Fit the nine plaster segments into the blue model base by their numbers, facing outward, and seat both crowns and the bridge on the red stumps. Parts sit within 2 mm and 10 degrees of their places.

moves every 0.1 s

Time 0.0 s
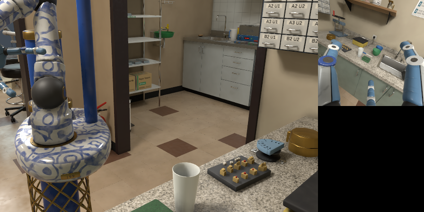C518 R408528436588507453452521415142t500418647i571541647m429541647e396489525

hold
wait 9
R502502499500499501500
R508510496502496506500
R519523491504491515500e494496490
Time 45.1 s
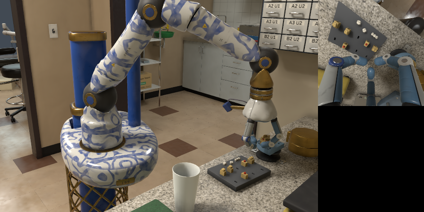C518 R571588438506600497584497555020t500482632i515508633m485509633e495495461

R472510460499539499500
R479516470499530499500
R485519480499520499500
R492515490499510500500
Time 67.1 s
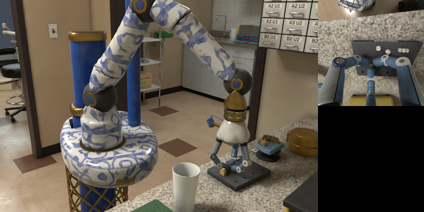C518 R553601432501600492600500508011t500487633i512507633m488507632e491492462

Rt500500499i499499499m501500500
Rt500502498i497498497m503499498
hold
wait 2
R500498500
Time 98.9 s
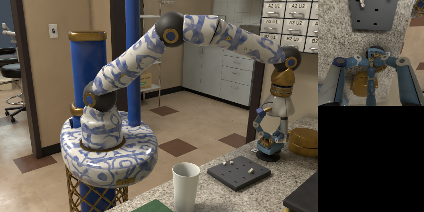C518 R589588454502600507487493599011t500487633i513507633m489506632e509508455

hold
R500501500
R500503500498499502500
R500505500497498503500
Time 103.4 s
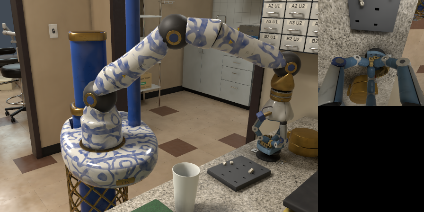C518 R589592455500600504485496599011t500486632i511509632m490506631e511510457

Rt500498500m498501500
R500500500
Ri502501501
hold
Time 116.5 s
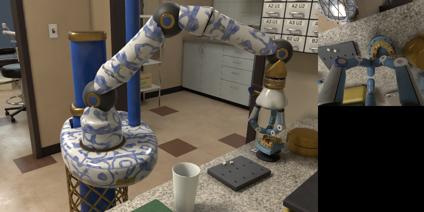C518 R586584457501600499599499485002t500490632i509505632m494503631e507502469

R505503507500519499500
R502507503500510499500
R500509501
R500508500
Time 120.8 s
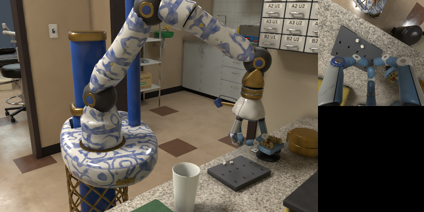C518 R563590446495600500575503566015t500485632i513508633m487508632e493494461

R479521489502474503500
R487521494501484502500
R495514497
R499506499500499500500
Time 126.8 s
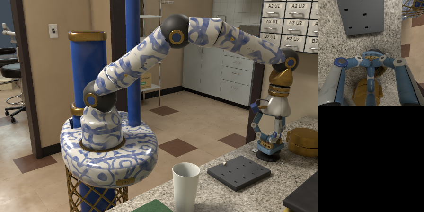C518 R587591457494600496503504600004t500490633i508505633m491505633e512510461

hold
Rt500502499i499499499m502498498
Rt500501500m501499500
Rt500499500i501500500m499500500
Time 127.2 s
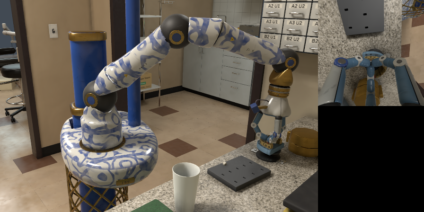C518 R587591457494600496503504600004t500490633i508505633m491504633e512510461

Rt500498500i501501500m499501500
Rt500497500i502501500m498501500
Rt500497500i503502500m497502500
Ri503502500
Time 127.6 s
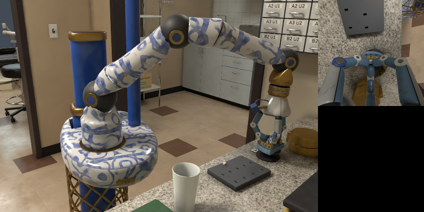C518 R587591457494600496503504600010t500486633i511506633m489506633e512510461

hold
Rm499501500
R500498500
R500496500
R500493500
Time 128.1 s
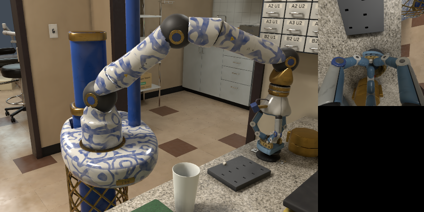C518 R587590457494600496503504600013t500486633i512507633m487507633e512510461

R499490499500502500500t500499500i501501500m499501500
R496493498500508500500
R492497497499515499500
R488499495499526498500
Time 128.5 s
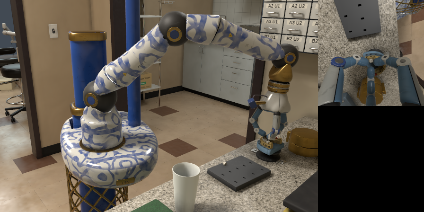C518 R586587456494600496515505599015t500485633i513508633m486508633e510507461

R484499493499535497500
R479499491499543497500
R477499491500548497500
R477499490500550497500
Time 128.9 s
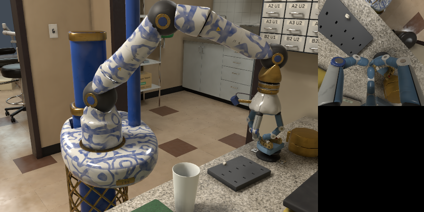C518 R577587453498600498570503571015t500485633i513508633m486508633e502500463

R476499489501551498500
R476499490501551498500
R477500490501552498500
R477500490502551499500
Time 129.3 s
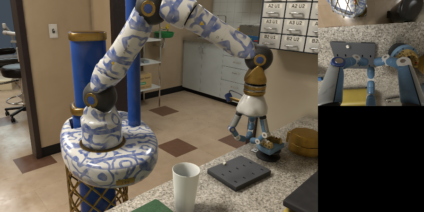C518 R567587448501600501600499501015t500485633i513508633m486508633e494493465

R477499490503551499500
R476500490503550500500
R476503490503550500500
R479507491503546500500
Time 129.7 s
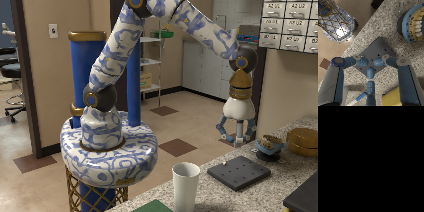C518 R557588444505600504573499432015t500485633i513508633m486508633e487489468

R482512492503540500500
R486518494503530501500
R490522496502520501500e506503501
R495518498501510500500
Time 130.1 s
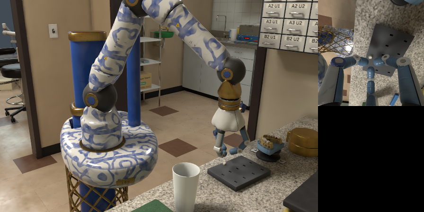C518 R551595441507600506533503406015t500485633i513508633m486508633e486489468

R498510500500503500500
R500504500
R500502500
hold
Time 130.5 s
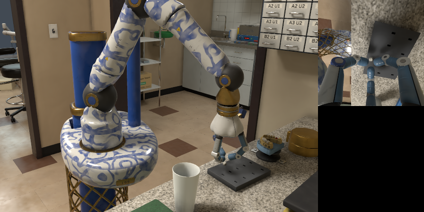C518 R551598441507600506531503405015t500485633i513508633m486508633e488489468

hold
hold
R500504500500501500500
R500507500
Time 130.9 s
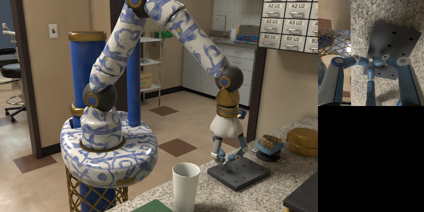C518 R551600441507600506530503405015t500485633i513508633m486508633e488490468

R500508500
R500507500
R500506500
R500504500
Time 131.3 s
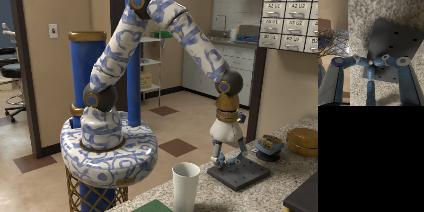C518 R551603441507600506530503405015t500485633i513508633m486508633e490491467

R500502500
hold
hold
Rt500505500i495497500m504498500
hold
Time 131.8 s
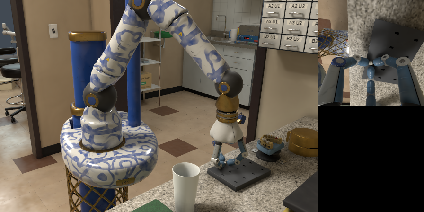C518 R551603441507600506530503405011t500487633i511507633m488507633e490491467

Rt500505500m505498500
Rt500505500i495497499m505497500
Rt500500499i499499499m504497500
Rt500501499i498498498m501499499
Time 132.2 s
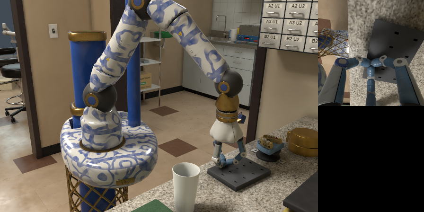C518 R551603441507600506530503405004t500490633i509505633m491505634e490491467

Rt500503498i496497497m503498497
Ri497498498
hold
hold
R499498500
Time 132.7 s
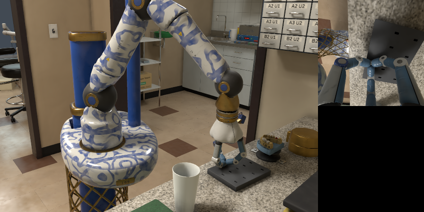C518 R551603441507600506530503405004t500490633i509506633m491505633e490491467

R500495500
R500491500
R501487501
R507478504
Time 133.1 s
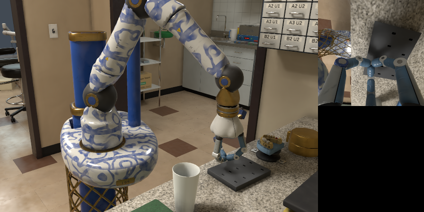C518 R551598442507600506530503405004t500490633i509506633m491505633e488490468

R516470508
R527471513500499500500
R535477518500498500500
R543483522500498500500
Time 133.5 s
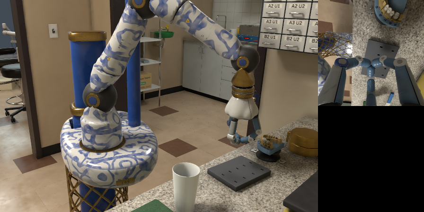C518 R564586448507600506532503405004t500490633i509506633m491505633e489490470

R549488525501498500500
R551494526501498500500
R549498525500498499500
R545500523500498499500
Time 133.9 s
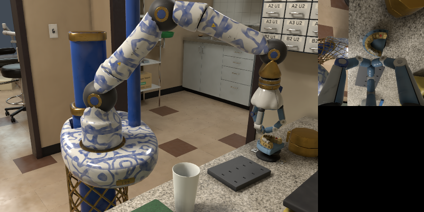C518 R585583459506600506534504406004t500490633i509506633m491505633e504499472

R539502520500498499500
R530503515
R520503510500499498500
R510506505
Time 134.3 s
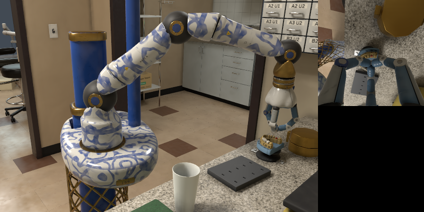C518 R597585465506600506536504407004t500490633i509506633m491505633e514508474

R503509501
R500508500
R500505500
hold
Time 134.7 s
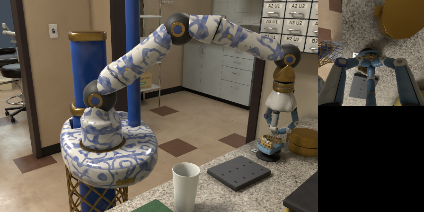C518 R597588465507600506536503407004t500490633i509506633m491505633e515509474

hold
hold
R499502500500501500500
R499504500
R499504500500501500500
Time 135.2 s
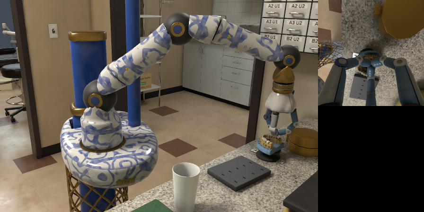C518 R597589465507600506535503407004t500490633i509506633m491505633e515509474

R499503500
R500502500
R500502500
hold
